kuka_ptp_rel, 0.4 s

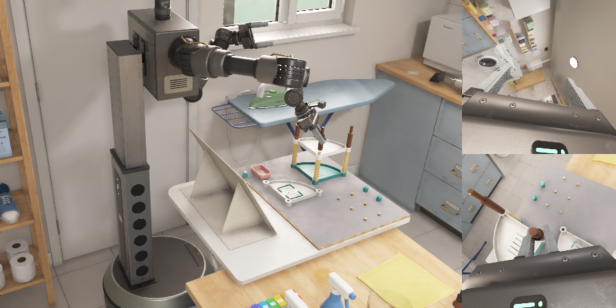R joints 102 60 -121 117 -75 -42 11, 515 -504 1113, 46 -42 -78, -69 -72 -1, 19. L joints 27 -5 -25 133 -23 -54 -93, 521 -28 1398, 76 -62 20, -46 -29 84, 110. Torso joints 924. Base. Camera -623 -1908 2010, 41 77 -48, 89 -44 4

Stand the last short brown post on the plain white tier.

R: PTP_REL {A1 -2.43, A2 -0.61, A3 -0.17, A4 -1.03, A5 1.96, A6 -1.66, A7 -0.45}
R: GRIP(0.0)
L: PTP_REL {A1 0.11, A2 0.39, A3 0.10, A4 0.08, A5 -0.18, A6 0.14, A7 0.58}
